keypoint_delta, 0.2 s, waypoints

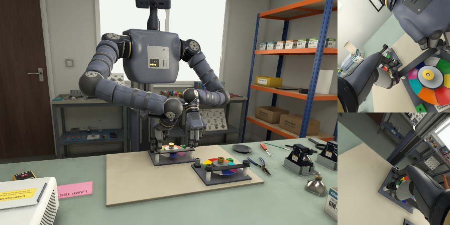R -34 361 822, -2 100 -1, -35 0 94, 19, tips 14 30 124, 23 64 125, 6 64 125, -10 43 56, -22 42 51. L 114 354 866, 1 100 0, -18 1 98, 18, tips 15 -29 124, 23 -62 125, 6 -62 126, -10 -43 56, -22 -42 51. Base. Camera 444, 1 24 97, 100 -3 0

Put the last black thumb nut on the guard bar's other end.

R500500500496501514506501485t500508498i499495499m500497499r500499500l501500500 L499505500503499485498499514t500489497i499505499m500506498r500500500l501500500 B500500500
